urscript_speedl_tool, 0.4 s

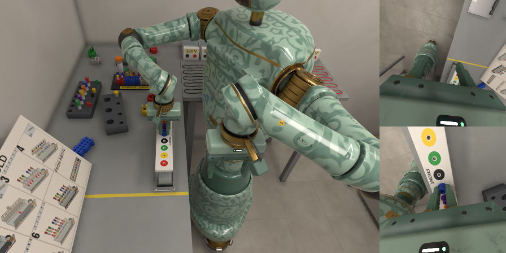R -58 675 629, 0 100 -1, -100 0 -5, 15. L 110 478 326, 1 100 0, -100 1 -7, 68. Base. Camera 805, 4 72 70, 100 -5 0

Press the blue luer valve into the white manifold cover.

speedl(in_tool([-0.001, -0.002, -0.006, 0.00, 0.00, -0.02]), a=5) # right
rq_move(197) # right
speedl(in_tool([0.000, 0.000, 0.000, 0.00, 0.00, 0.00]), a=5) # left
rq_move(96) # left
set_base([0.000, 0.000, 0.000])
